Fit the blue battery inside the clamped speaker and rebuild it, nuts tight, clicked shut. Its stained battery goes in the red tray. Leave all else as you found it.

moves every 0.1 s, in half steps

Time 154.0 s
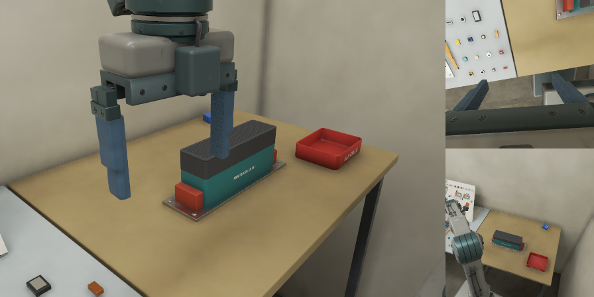C524 R492543329500600500569500572110e576465344

hold
R500496500
R500486500e500486500
R500472500e500472500
R500460500e500460500
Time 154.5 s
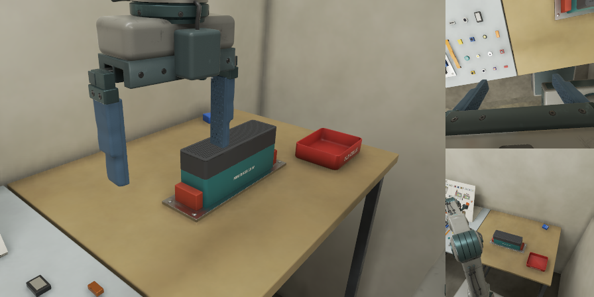C524 R492539329500600500569500572110e576463344

R500452500e501458499
R500448500e501458499
R500454500e501458499
R500460500e500458500
R500460500e500458500
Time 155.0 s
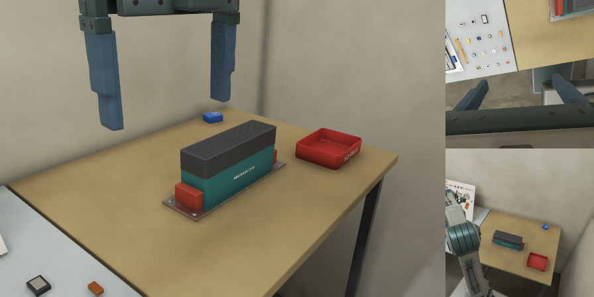C524 R492528328500600500569500573110e576451344

R501458501e501458501
R500458500e500458500
R500460500e500458500
R500460500e500458500
R500460500e500458500
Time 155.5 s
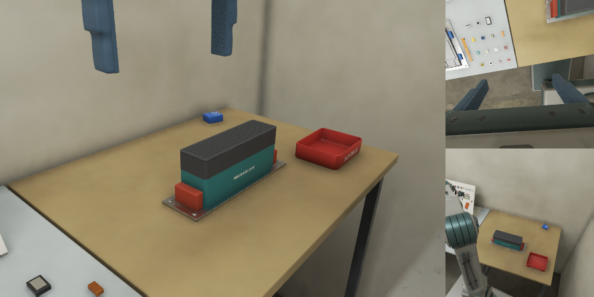C524 R492516329500600500569500573110e576440344

R500458500e500458500
R500458500e500458500
R500464500e499458501
R500476500e497464503
R500490500e499480501
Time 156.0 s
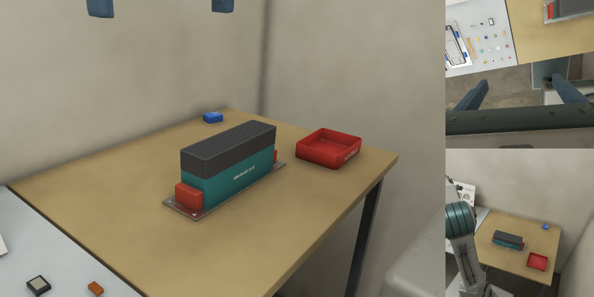C524 R492507329500600500569500572110e576429344

hold
hold
hold
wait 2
B506500500
B514500500
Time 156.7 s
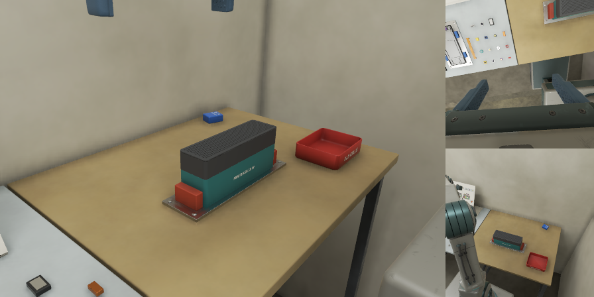C524 R492506329500600500569500572110e575428344

B518500500
B511500500
hold
hold
hold
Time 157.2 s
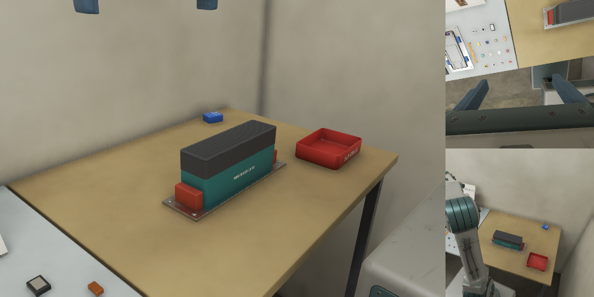C524 R488506332500600500569500573110e572428348

hold
hold
hold
hold
R502512524500518500497
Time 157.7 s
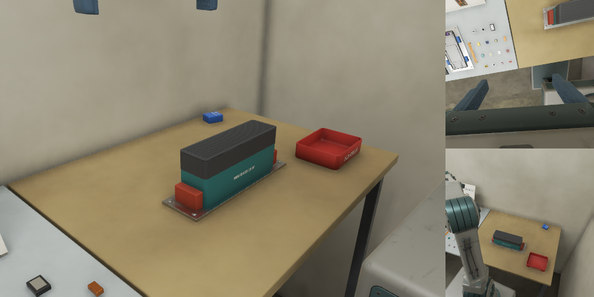C524 R488507332500600500569500572110e572428348

R506526552500538500491
R510542580500558500500
R511552597500572500493
R511556606500578500500
R513558610500580500494
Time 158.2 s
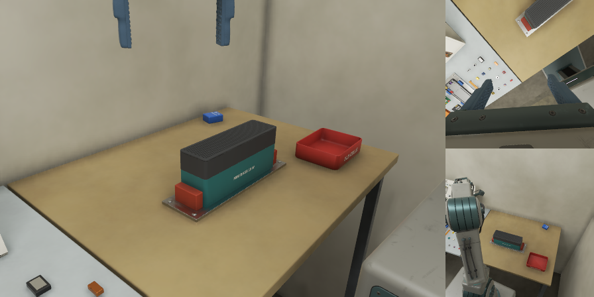C524 R490518353500600500597500526094e572429351

R513558610500580500500
R511558609501580501495
R511556606503580500500
R511552600503574500497
R509542579501558501500
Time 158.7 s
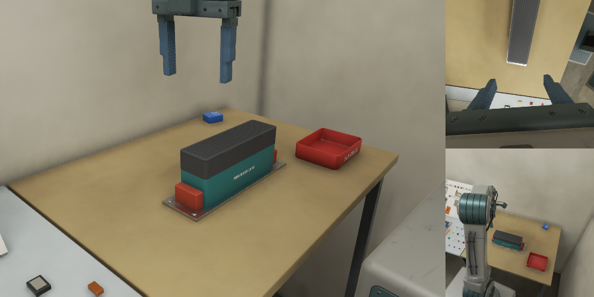C524 R492533382500600500589500455080e566432360

R508530553500540500500
R505514527500520500500
hold
hold
hold
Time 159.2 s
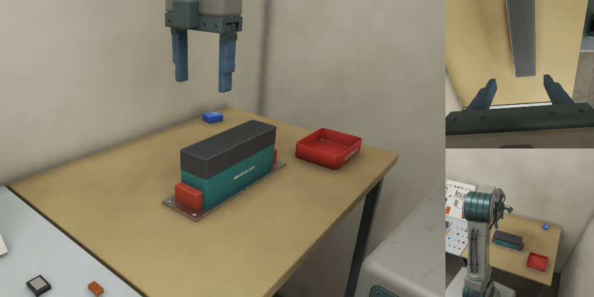C524 R493537389500600500579500439080e564433363

hold
hold
R513524509
R528552523
R544582538
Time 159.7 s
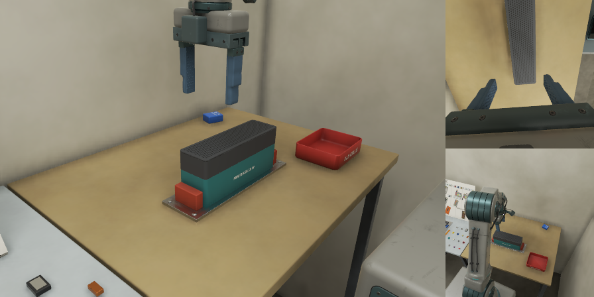C524 R496542391500600500579500439080e563434365

R551598542
R547600535e479524546
R532588524e476526543
R516564512e477522531
R506540503501502501468e481514518
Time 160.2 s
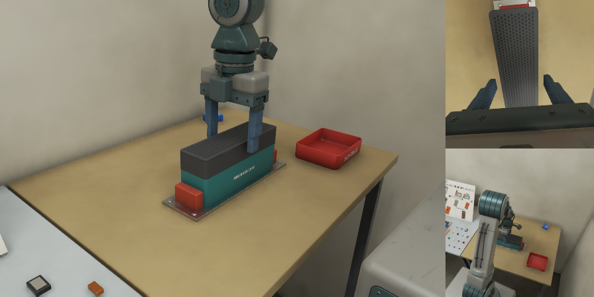C524 R506567400500600500579500439077e557440375

R503518500e490506507
R500506500500500500500
hold
hold
hold
R503486500
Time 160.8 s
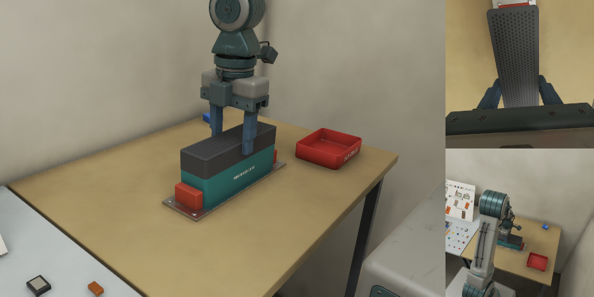C524 R506567400499600500579501438059e556441376

R503464500
R501428499
R500416492
R500434459
R504468422
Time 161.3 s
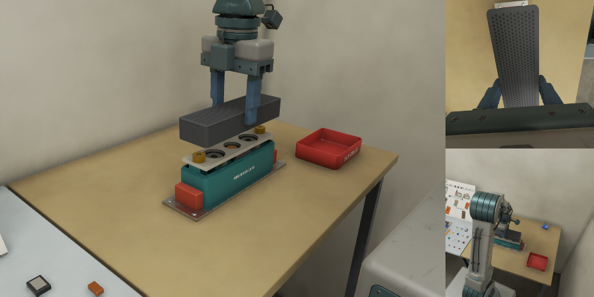C524 R506552394499600500579501438059e564434368

R506510396
R506540391
R507554389
R507558389
R506568399
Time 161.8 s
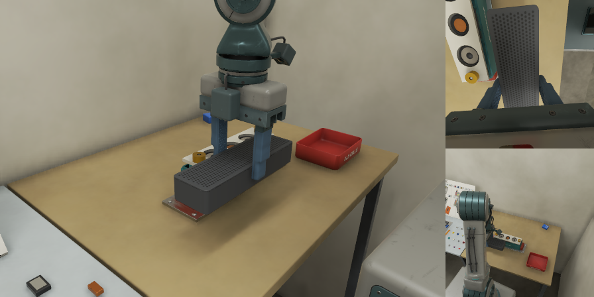C524 R508563365500600501579500438059e561433359

R505578415
R504580446
R501572476
R501552496
R501532501
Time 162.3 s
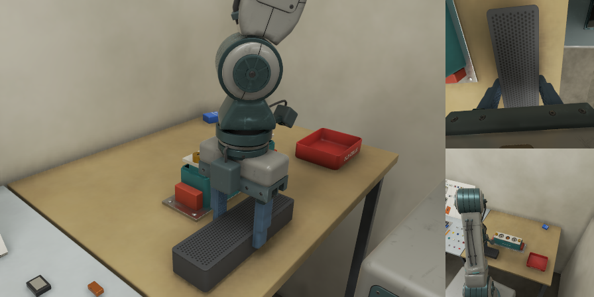C524 R509581355500600500579500438059e544441356

R501514501
R500504500
hold
hold
R500500500
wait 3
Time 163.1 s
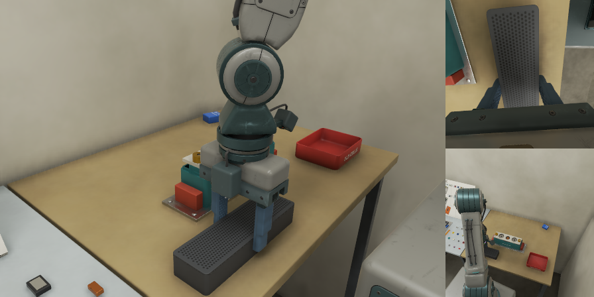C524 R509582355500600500579500438059e542442356

R500500500500500500521
hold
hold
hold
R500490500
R499466501
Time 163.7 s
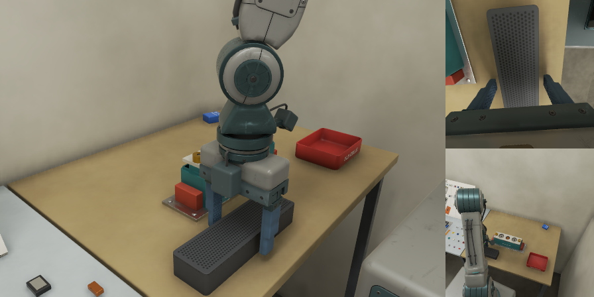C524 R509581355500600500579500438080e543442356

R497434503
R496402507
R488396522500514500482
R469422553500548500500
R449456584500578500480
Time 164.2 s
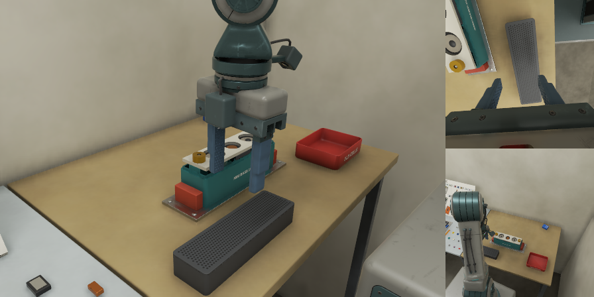C524 R506560360499600500569501427062e560433354

R440484603500592500500
R444496598500586500491
R456500577500566500500
R472500551500542500500e478516521
R488500522501520501500e491506513
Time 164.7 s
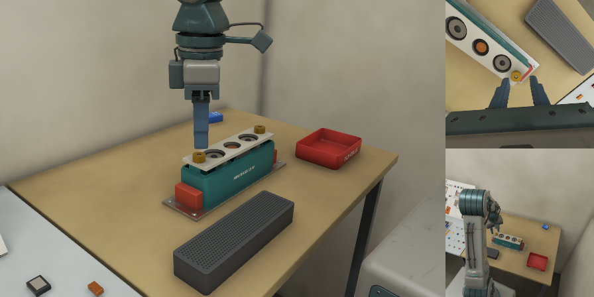C524 R493557382500600500509500400034e552438360

R497500506e497500503
Re499500499
hold
R500508500
R501526499
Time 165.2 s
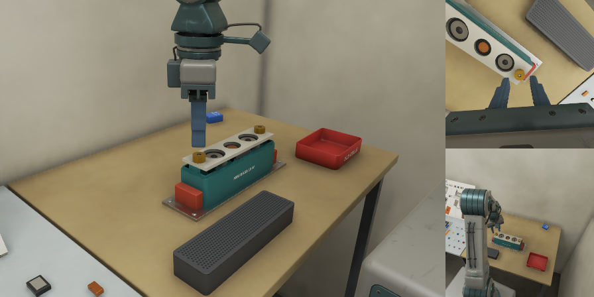C524 R493558383499600500507500400034e551438361

R500542500
R500538500
R500526500
hold
hold
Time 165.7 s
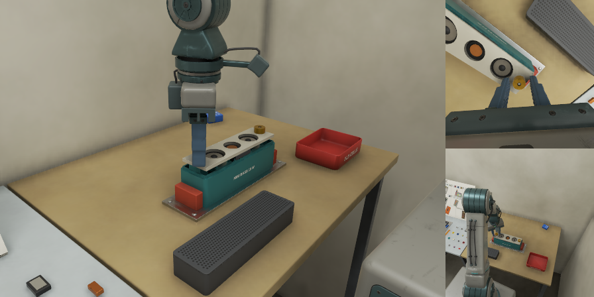C524 R493566383499600500507500400034e547441362

R500500500500500500477
hold
hold
R501500499
hold
hold
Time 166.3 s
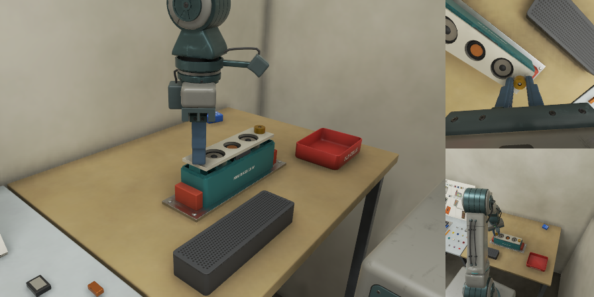C524 R493565383499600500507500400021e547441362

R501500499499450499500
R501500499500400497500
R501500499499378499500
R501500499499378499500e516504539
R500500497499378499500
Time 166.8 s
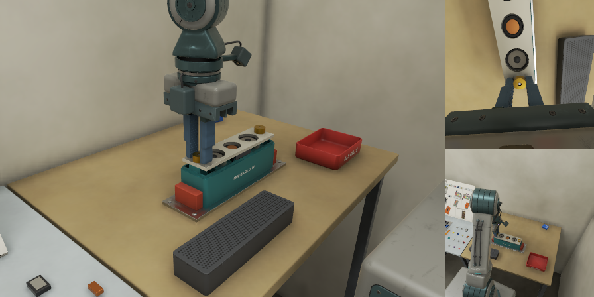C524 R493565383500600501576501436021e549441369

R500500497499380499500
R500500497499380499500
R500500497499378499500e516510542
R500500497499378499500
R500500497499378499500
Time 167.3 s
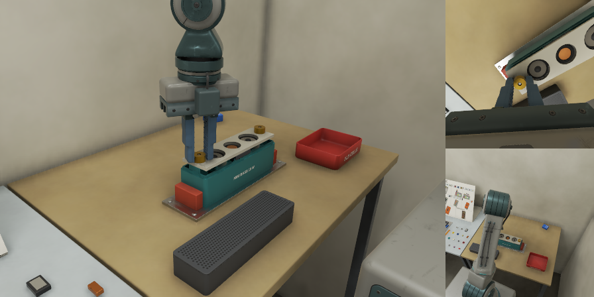C524 R493565383500600500591500541021e553443379

R500500497500380500500
R500500497500380500500e516516545
R500500497500378500500
R500500497500378500500
R500500497501380499500e516526548
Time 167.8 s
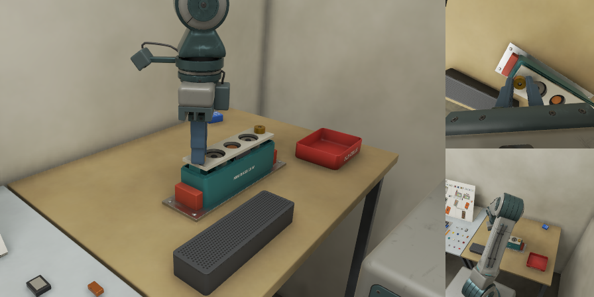C524 R493565383500600500492500600021e557447390

R500500497501380499500
R498500496500378500500
R498500496500378500500
R498500496500380500500
R498500496500380500500e513538550
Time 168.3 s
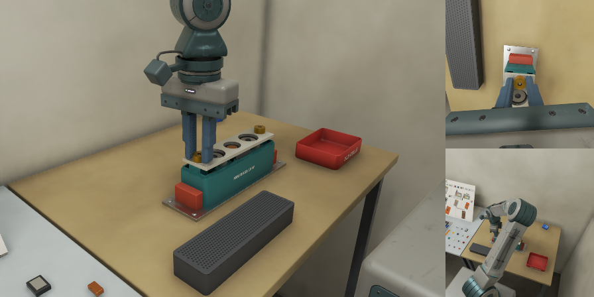C524 R493565383500600501411499546021e561455401

R498500496500378500500
R498500496499378499500
R498500496499380499500e512546543
R498500496499388499500
R498500496499428501500
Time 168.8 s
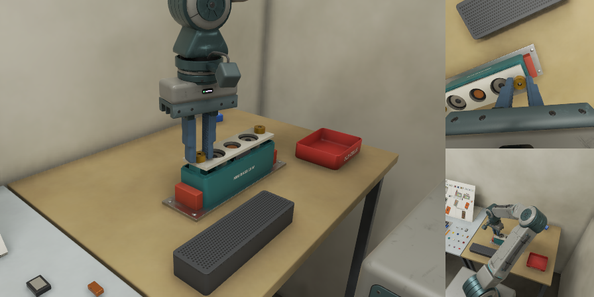C524 R493565383500600501418501442021e564465413

hold
hold
hold
R500500500500500500500
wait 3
R500500500500500500510
hold
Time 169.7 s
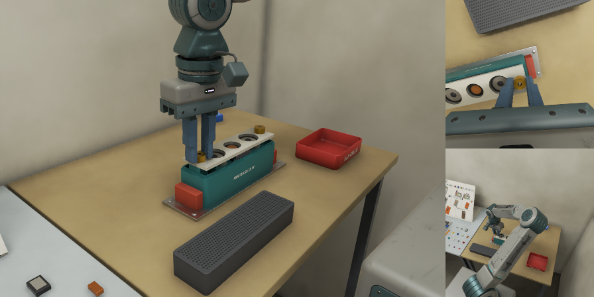C524 R493565383500600501426501433021e564466414

hold
hold
R499500499500520500500
R500500497497566500500
R500500497497604500500
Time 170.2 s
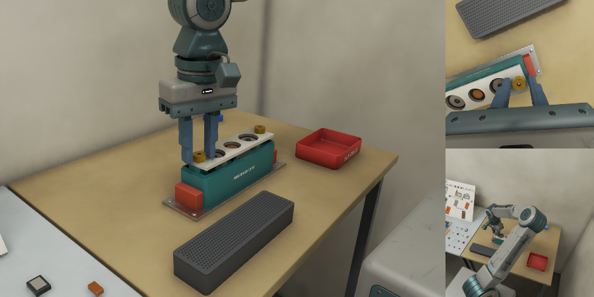C524 R493565383500600500413500450031e564464412

R499498499500618500500e489462462
R499498499500620500500
R500500500500620500500
R501500501500620500500
R500500500500622500500e486468457
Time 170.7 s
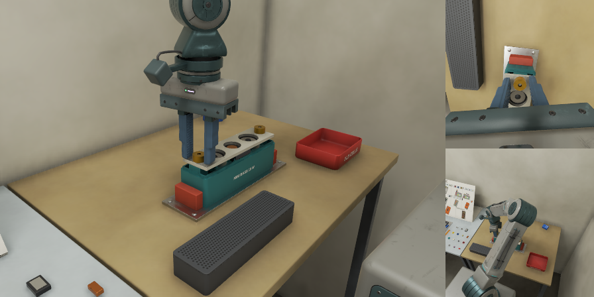C524 R493565383500600501416499555031e560454400

R500500500499622499500
R500500500499620499500
R500498500500620500500
R501498499500620500500
R503500500500620500500e487482461
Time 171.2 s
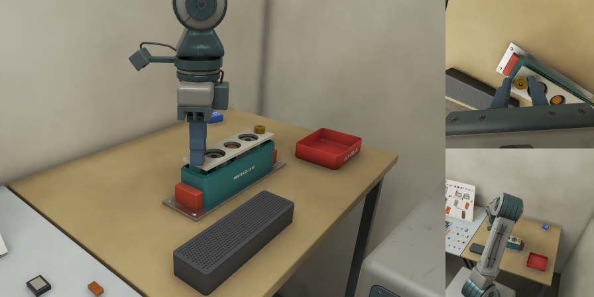C524 R493565382500600500513500599031e556447388

R501500501500620500500
R500500500500622500500
R499500499500620500500
R500500500500620500500
R501500501500620500500e487490467
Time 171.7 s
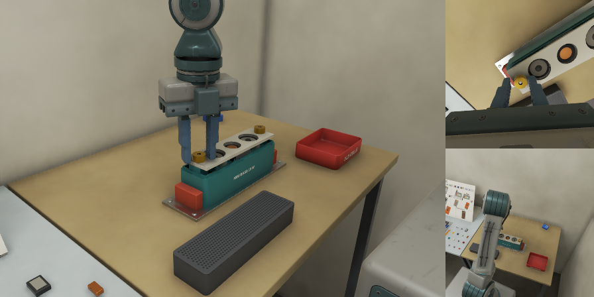C524 R493565383500600500595500531031e552443377

R501500501501620501500
R501500501501620501500
R500500500500622500500
R500498500500622500500e489496471
R500500500500620500500
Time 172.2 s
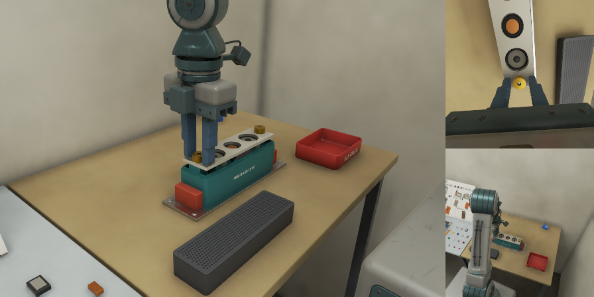C524 R493565383500600500569500428031e549441368

R500500500500620500500
R500500500501602501480
R500500500501556501500
hold
hold
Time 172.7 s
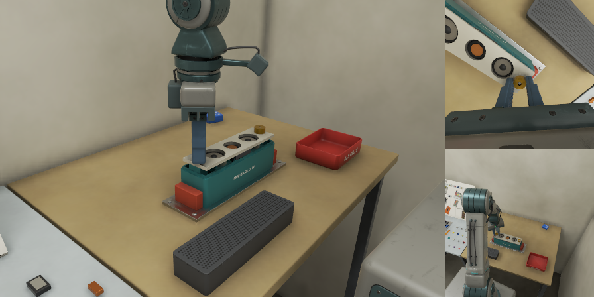C524 R492565383500600500507500400021e547441362

R501500499500480500500
R501500499499434499500
R501500499499396499500
R501500499499380499500e516504539
R501500499500378500500
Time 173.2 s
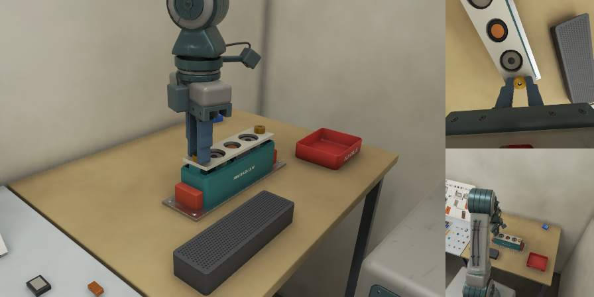C524 R492565383500600500556500417021e549441367

R501500499500378500500
R501500499499380499500
R501500499499380499500
R501500499500378500500e516510542
R500500500500378500500
